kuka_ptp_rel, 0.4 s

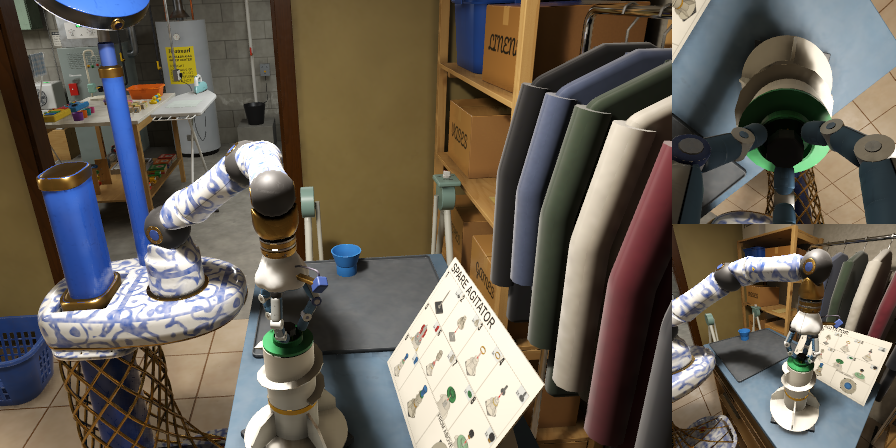R joints 24 52 -71 63 49 93 83, 381 -452 264, 2 1 -100, -96 -28 -2, 34, tips 0 -24 146, 23 12 147, -21 13 146. Torso joints 577. Base. Camera 457 -1264 803, 2 92 -39, 100 -4 -4

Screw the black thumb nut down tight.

PTP_REL {A1 2.20, A2 -3.70, A3 8.17, A4 0.37, A5 -6.47, A6 -3.18, A7 -48.35}
GRIP(35.6)
SET_thumb({thumb_x 0.0, thumb_y -0.9, thumb_z 0.1})
SET_index({index_x -0.2, index_y 1.2, index_z 0.0})
SET_torso({t1 1.0})
